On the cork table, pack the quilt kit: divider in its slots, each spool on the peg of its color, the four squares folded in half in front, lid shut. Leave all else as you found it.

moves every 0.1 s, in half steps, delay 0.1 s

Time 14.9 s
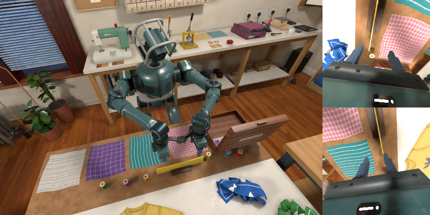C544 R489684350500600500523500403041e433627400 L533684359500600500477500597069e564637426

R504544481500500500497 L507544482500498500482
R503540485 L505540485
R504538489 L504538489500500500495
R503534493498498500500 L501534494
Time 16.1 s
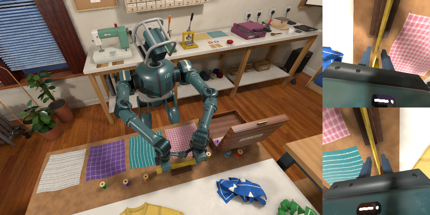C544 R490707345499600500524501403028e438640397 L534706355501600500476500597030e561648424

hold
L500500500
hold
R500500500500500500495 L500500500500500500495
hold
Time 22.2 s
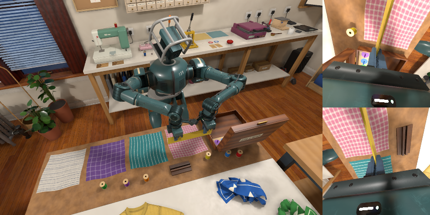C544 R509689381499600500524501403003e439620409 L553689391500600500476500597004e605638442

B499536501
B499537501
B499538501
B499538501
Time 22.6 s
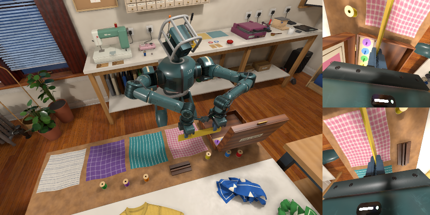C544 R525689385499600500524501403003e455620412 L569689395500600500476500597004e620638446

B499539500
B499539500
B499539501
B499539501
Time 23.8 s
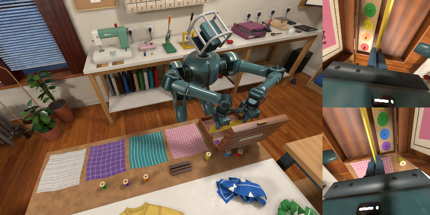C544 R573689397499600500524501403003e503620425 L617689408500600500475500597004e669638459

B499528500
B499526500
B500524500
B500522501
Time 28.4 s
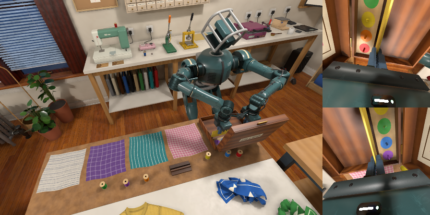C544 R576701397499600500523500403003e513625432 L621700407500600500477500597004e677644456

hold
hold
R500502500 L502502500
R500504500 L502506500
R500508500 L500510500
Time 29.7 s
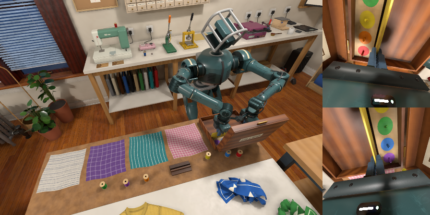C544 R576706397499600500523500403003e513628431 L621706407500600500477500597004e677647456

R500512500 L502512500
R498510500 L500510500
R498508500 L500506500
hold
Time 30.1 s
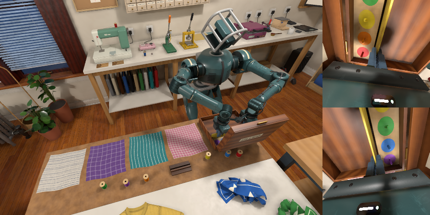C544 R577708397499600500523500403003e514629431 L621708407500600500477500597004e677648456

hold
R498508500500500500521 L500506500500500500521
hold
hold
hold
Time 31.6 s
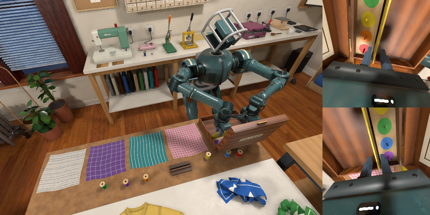C544 R577701397500600500523500403024e513626432 L621701407500600500477500597025e677644456

R480474494499510494500e474488513 L518462500498498521500
R472486491498514492504e466496515 L524470499496496529506
R467490490498514490500e463500518 L527474501494496534500
R467492490498514490503 L529476500495498536505
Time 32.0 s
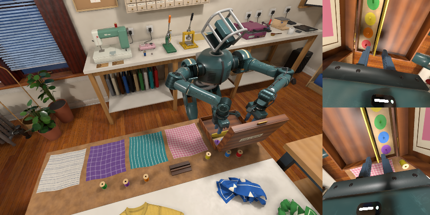C544 R572694396503600500516499401029e507624435 L624692407485599498475499597036e686643460

R468492492500516490500 L527474501496498533500
R465492491500516490500 L529472500496498533506
R467492490498514490500 L527472501497498535500
R469492490498514490504 L529474500497496535505
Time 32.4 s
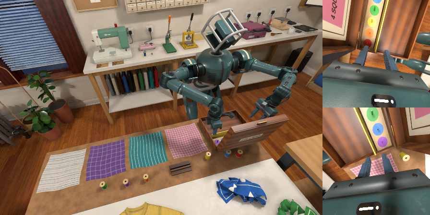C544 R565693394511599498504498400032e499626439 L631686407460592493474496597047e698648468

R469494488498516492500 L528474498495496536500
R471496485498516492500 L526472497495498536505
R475498485500514490500 L525472493496498533500
R476500484500514490504 L524472489496496533504e519516523
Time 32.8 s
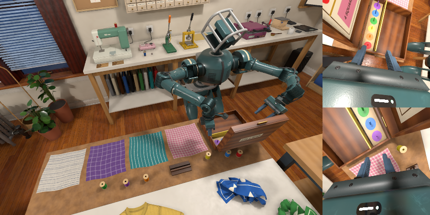C544 R558691391518598495492496400036e492628443 L637680407437577489474492596057e707654476

R478502484498514490500 L522472486496496533500
R480504480498516490500 L521472482494498534500
R480508473498516492500 L521470473494498534500
R482510469498516490503 L524468467497496535504
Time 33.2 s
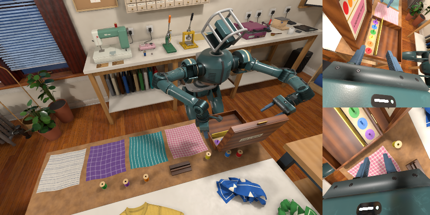C544 R554691387525597492481497402040e488630445 L642673404420559485474489596061e710659481

R487514466498514490500 L519468462497496535500
R493518463498514490500 L516468456495498536500
R496520460498514490500 L515470450494498534500
R498520460498516490500 L514470448496496533504
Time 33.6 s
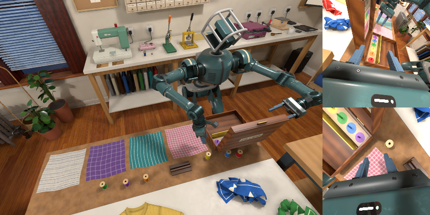C544 R551694380531594488470497405043e487633445 L646666396408535481475485596065e706664478

R500522457498516490500 L514468446495496536500
R500520459498514492503 L512470449494496534500
R500518467498512492500 L510478459497496525500e454510464
R500512478499508494500 L507484472498498519500e462508473
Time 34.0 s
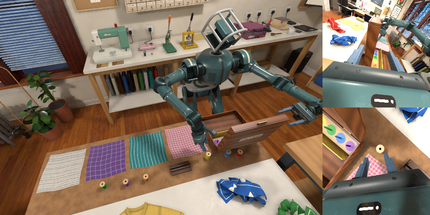C544 R550699370535592483459499409046e490637442 L650659384403509478477483596069e697667469

R500506488e507498495 L504494487500500510500e479504486
L501496496
hold
hold
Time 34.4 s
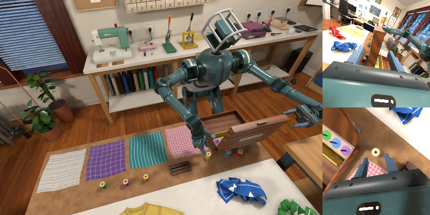C544 R551701367537591481455500410046e491637440 L651657380403501478478482596069e692667465

R502506500
R505512497
R507520495
R511526494500502498497
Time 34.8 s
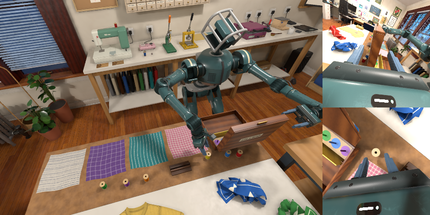C544 R551702367537591481455500410046e492637440 L651657380403501477478482596069e692667465

R513528493
R513528493500500500500
R511528494
R511528496
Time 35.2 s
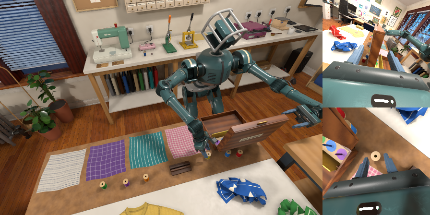C544 R554708366537591481455500411043e494640438 L651657380403501477478482596069e692667465

R509522496
R507514496
R504508497
hold
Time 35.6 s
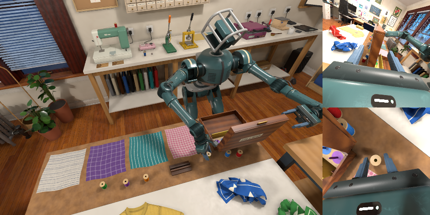C544 R556713365537591481455500411043e496642436 L651657380403501477478482596069e692667465

hold
R500500500500500500496
hold
R500500500500500500496
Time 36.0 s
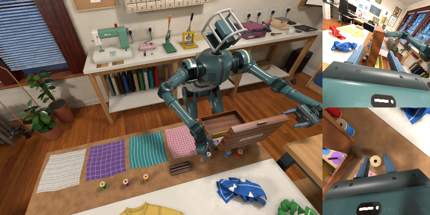C544 R556713365537591481455500411039e496642436 L651657380403501477478482596069e692667465

hold
R500500500500500500496
hold
R500500500500500500496
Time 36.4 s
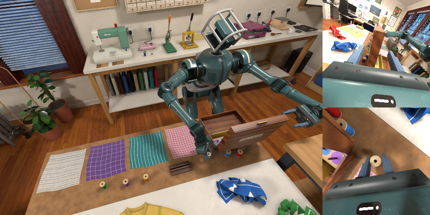C544 R556713365537591481455500411031e496642436 L651657380403501477478482596069e692667465

hold
R500500500500500500496
hold
R500500500500500500496
R500500500500500500505
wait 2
R498488502
R497476505
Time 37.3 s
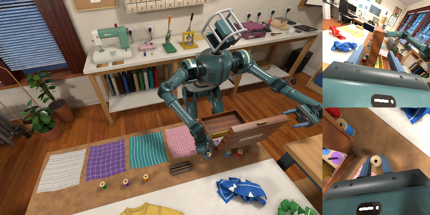C544 R556713365537591481455500411027e496642436 L651657380403501477478482596069e692667465

R497462507
R498452511
R497450517500508500500
R499456525500518500500
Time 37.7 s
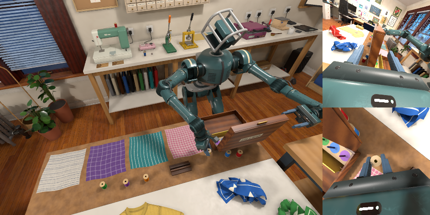C544 R555704367537591481454500411027e494639438 L651657380403501477478482596069e692667465

R503464534500526500500e477464527
R506466540500532500500
R510470541500534500500e478478525
R514472540502534498500e483492518
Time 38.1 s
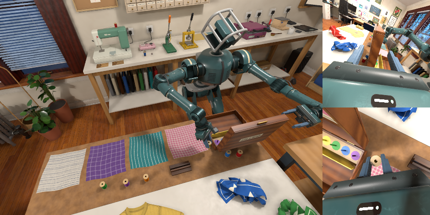C544 R556696374532591473437499423027e489632443 L651657380403501478478482596069e692667465

R526474540502534498500
R538480537500534500500
R558488533500532502500
R573494530502530500500
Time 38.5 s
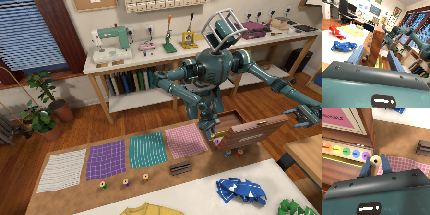C544 R562691383525590465419499441027e488628446 L651657380403501477478482596069e692667465

R582496524502528500500
R584498522500526500500e575466467
R584502522500526498500e584468469
R582502522500526498500
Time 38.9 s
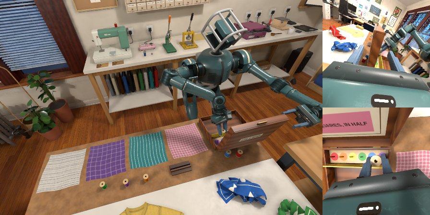C544 R580690388517591461409499459027e502621439 L651657380403501477478482596069e692667465

R579504519502524498500
R577508517502522500500
R562512512500514500500
R544516507
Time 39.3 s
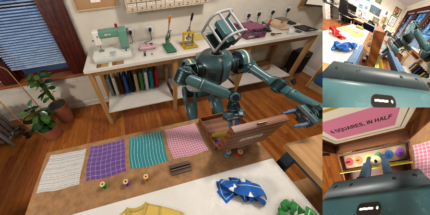C544 R597692392510591459403500476027e521617433 L651657380403501477478482596069e692667465

R535518501
R533520500
R527516501
R518510500
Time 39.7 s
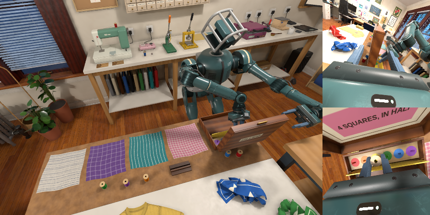C544 R605696393510591459403500477027e530619431 L651657380403501477478482596069e692667465

R510506500
hold
hold
hold
hold
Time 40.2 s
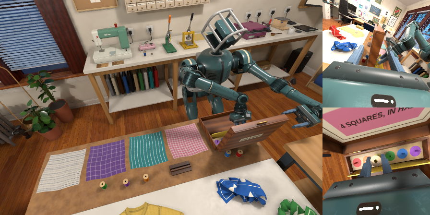C544 R607697393510591459403500476027e533620430 L651657380403501477478482596069e692667465

R498502500
R498504500
R498506498
R498506498
R498510498e502500500
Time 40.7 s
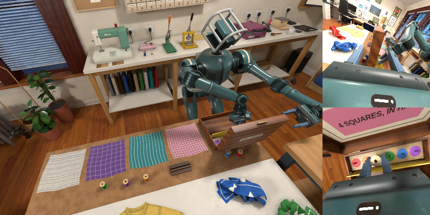C544 R606698393510591459403500476027e532620430 L651657380403501477478482596069e692667465

R498512500e504496501
R500512500e504502499
R500512500
R500514500
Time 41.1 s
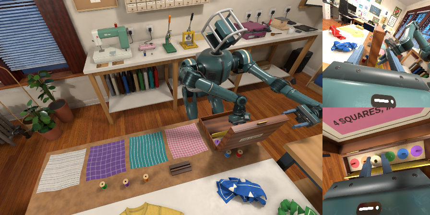C544 R606700393510591459403500477027e533620430 L651657380403501477478482596069e692667465

R500516502
R500518500
R500518500
R500514500
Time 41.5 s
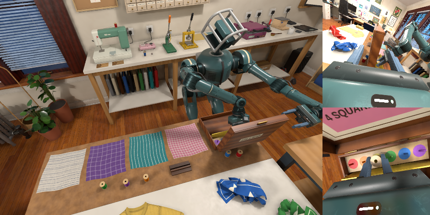C544 R606704393510591459403500476027e534622429 L651657380403501477478482596069e692667465

R500510500
hold
hold
hold
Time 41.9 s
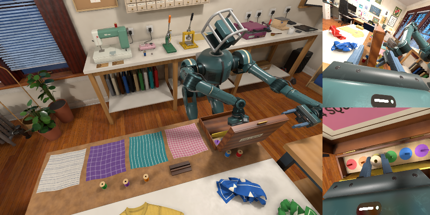C544 R606706393510591459403500476027e534623429 L651657380403501477478482596069e692667465

R500500500500500500515
R500500500500500500509
hold
hold
hold
